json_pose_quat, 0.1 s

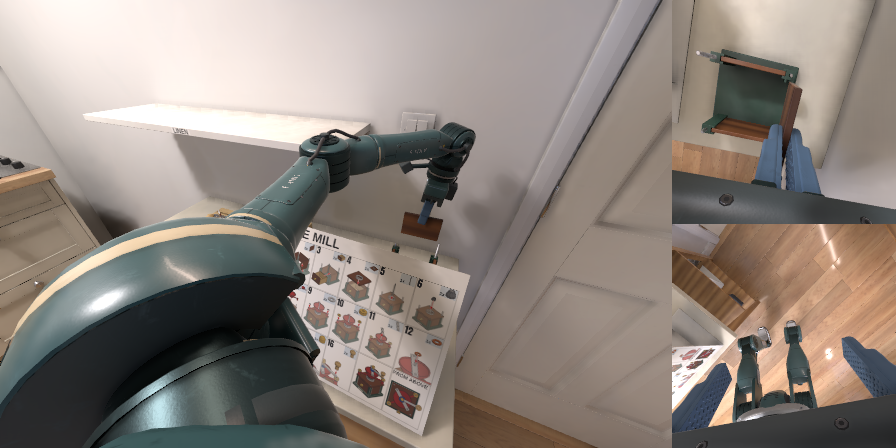R 391 -143 418, 0 0 -100, 0 -100 0, 110. L 568 407 202, -7 10 -99, 83 56 0, 6. Base. Head 57 34. Camera 77 74 556, 45 69 -56, 84 -54 0
{"right": {"position": [0.391, -0.143, 0.418], "rotation": [0.000, 1.000, 0.000, 0.000], "gripper": 0.110}, "left": {"position": [0.568, 0.407, 0.202], "rotation": [0.055, -0.470, -0.880, -0.029], "gripper": 0.006}, "base": [0.000, 0.000, 0.000], "head": [0.998, 0.599]}

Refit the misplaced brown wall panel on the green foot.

{"left": {"position": [0.567, 0.407, 0.185], "rotation": [0.051, -0.470, -0.881, -0.028], "gripper": 0.001}}
